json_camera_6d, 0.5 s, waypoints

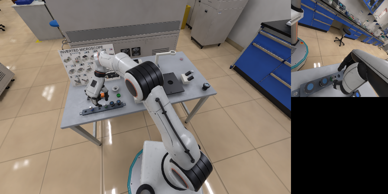R -299 36 754, 1 60 80, -51 69 -51, 22, tips 21 36 176, 22 96 178, 9 62 106, -14 57 94, -30 55 84. Base. Camera 1434, 0 -60 -80
{"arm": {"position": [-0.299, 0.036, 0.754], "rotation": [0.859, 0.406, -0.312, -0.512, 0.691, -0.511], "gripper": 0.022, "thumb": [0.021, 0.036, 0.176], "index": [0.022, 0.096, 0.178], "middle": [0.009, 0.062, 0.106], "ring": [-0.014, 0.057, 0.094], "little": [-0.030, 0.055, 0.084]}, "base": [0.000, 0.000, 0.000]}

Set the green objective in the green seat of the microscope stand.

{"arm": {"position": [-0.300, 0.059, 0.786], "rotation": [0.863, 0.403, -0.305, -0.506, 0.692, -0.516], "gripper": 0.022, "thumb": [0.022, 0.036, 0.176], "index": [0.022, 0.096, 0.178], "middle": [0.009, 0.062, 0.105], "ring": [-0.014, 0.057, 0.093], "little": [-0.030, 0.056, 0.084]}, "base": [0.000, 0.000, 0.000]}
